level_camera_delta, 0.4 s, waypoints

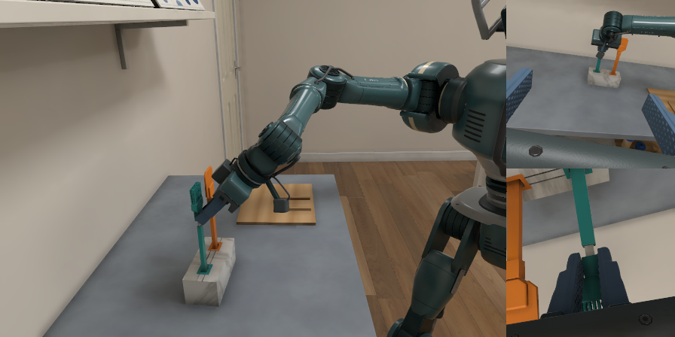R -109 346 646, -70 70 13, -18 1 -98, 16. L 438 171 481, -98 14 17, 18 6 98, 110. Base. Camera 534, -2 37 93, 100 5 0

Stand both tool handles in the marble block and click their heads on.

R500511500500500500484 L500500500 B500500500
